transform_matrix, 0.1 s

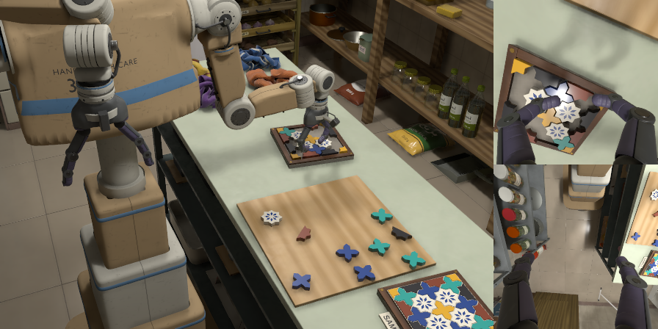R 401 -83 1239, 0 0 -100, 0 100 0, 126, tips 0 -74 146, 0 74 147. L -4 600 853, 0 0 -100, 30 -95 0, 44, tips 0 31 130, 0 -30 130. Base. Camera 1271 -207 1843, -74 34 -58, 41 91 0
right matrix: -1.000 0.000 -0.002 0.401 0.000 1.000 -0.003 -0.083 0.002 -0.003 -1.000 1.239; gripper: 0.126; thumb: 0.000 -0.074 0.146; index: 0.000 0.074 0.147
left matrix: 0.953 0.304 -0.005 -0.004 0.304 -0.953 0.001 0.600 -0.004 -0.002 -1.000 0.853; gripper: 0.044; thumb: 0.000 0.031 0.130; index: 0.000 -0.030 0.130
base: 0.000 0.000 0.000

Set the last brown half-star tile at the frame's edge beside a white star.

left matrix: 0.936 0.351 0.002 0.045 0.351 -0.936 -0.005 0.590 0.000 0.006 -1.000 0.853; gripper: 0.045
